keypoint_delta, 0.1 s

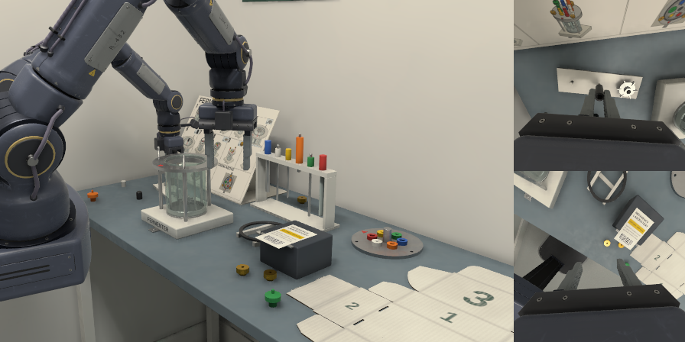R -57 288 1073, 0 100 0, 98 0 -19, 65. L -262 462 1600, 0 100 1, 49 0 -87, 15. Base. Camera 1290, 0 27 96, 100 0 0

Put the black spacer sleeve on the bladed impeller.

R500500500500500499500500500 L504454486492500512507501486
